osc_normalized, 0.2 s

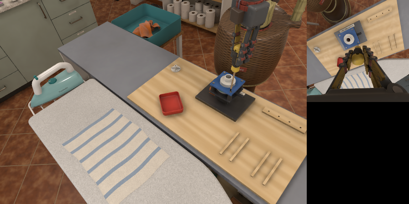R 575 -3 290, 0 0 -100, 68 74 0, 31. Camera 1192 33 747, -56 -35 -75, -41 90 -12

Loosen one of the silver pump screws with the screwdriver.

[0.005, 0.009, -0.006, -0.002, 0.002, -0.694, 0.67]
